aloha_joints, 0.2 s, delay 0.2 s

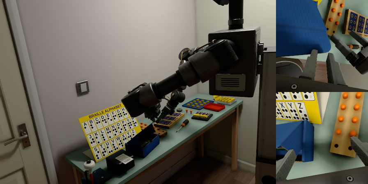R joints 79 24 -134 103 -11 -48 -39, 544 -145 142, 59 21 -78, 12 -98 -17, 110. L joints 61 23 -83 98 -50 -23 -42, 508 -2 212, 19 -54 -82, -19 -84 51, 20. Torso joints 918. Base. Camera -99 1133 751, 51 -82 -27, -86 -50 -10
[1.073, 0.402, -1.451, 1.707, -0.876, -0.394, -0.724, 0.18, 1.377, 0.425, -2.341, 1.795, -0.187, -0.840, -0.678, 1.00, 0.918, 0.000, 0.000, 0.000]

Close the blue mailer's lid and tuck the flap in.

[1.072, 0.402, -1.451, 1.706, -0.874, -0.392, -0.727, 0.18, 1.309, 0.434, -2.141, 1.390, -0.161, -0.180, -0.919, 1.00, 0.918, 0.000, 0.000, 0.000]
